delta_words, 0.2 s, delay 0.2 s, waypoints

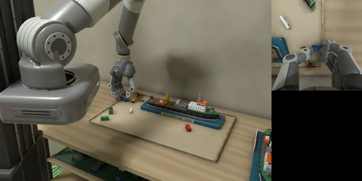R -52 523 1198, 0 100 0, -83 0 56, 18, tips 0 -22 176, 30 20 178, 0 20 178, -30 20 178. Base. Camera 567, 0 39 92, 100 -1 0

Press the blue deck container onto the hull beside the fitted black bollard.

R down 2 tipaway 0 close 16t500505500i500496500m500498500r500496500 B500500500
